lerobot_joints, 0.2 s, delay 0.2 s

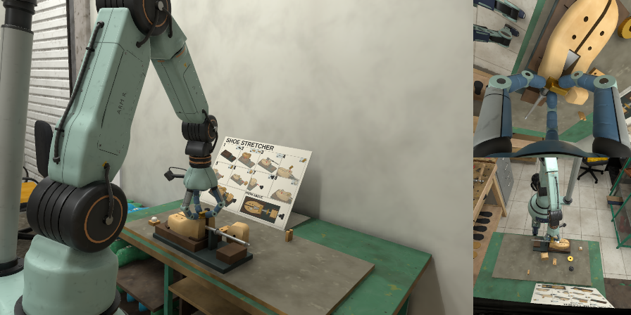R joints -15 6 127 -5 36 17, 354 96 112, 6 0 -100, 100 2 6, 24, tips 0 -20 133, 17 10 132, -17 10 132. Torso joints 283. Base. Camera -269 -555 465, 75 64 -20, 66 -75 5
{"j1.pos": -15.4, "j2.pos": 6.2, "j3.pos": 126.9, "j4.pos": -4.5, "j5.pos": 36.2, "j6.pos": 17.4, "grip.pos": 17, "thumb_x.pos": 0.0, "thumb_y.pos": -19.6, "thumb_z.pos": 132.7, "index_x.pos": 17.2, "index_y.pos": 9.9, "index_z.pos": 132.4, "middle_x.pos": -17.4, "middle_y.pos": 9.8, "middle_z.pos": 132.3, "t1.pos": 282.7, "forward.pos": 0.0, "left.pos": 0.0, "turn_left.pos": 0.0}

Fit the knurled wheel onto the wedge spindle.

{"j1.pos": -15.5, "j2.pos": 4.0, "j3.pos": 125.7, "j4.pos": -4.2, "j5.pos": 39.6, "j6.pos": 17.1, "grip.pos": 16, "thumb_x.pos": 0.0, "thumb_y.pos": -19.8, "thumb_z.pos": 132.7, "index_x.pos": 16.8, "index_y.pos": 10.1, "index_z.pos": 132.6, "middle_x.pos": -17.8, "middle_y.pos": 9.1, "middle_z.pos": 131.8, "t1.pos": 282.7, "forward.pos": 0.0, "left.pos": -0.1, "turn_left.pos": 0.0}
